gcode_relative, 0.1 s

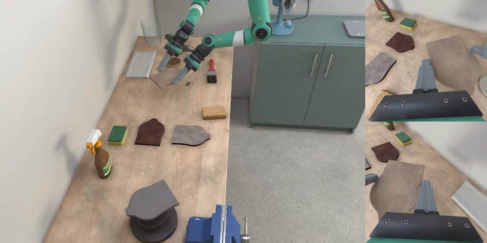R 324 -19 1005, 75 16 -65, 23 -97 2, 0. L 299 118 1005, 76 0 -65, -1 -100 -2, 0. Base. Camera 778 1308 1954, -28 -67 -69, -90 43 -5

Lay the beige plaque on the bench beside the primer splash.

M100 (base) 0.8 0.3 0.0
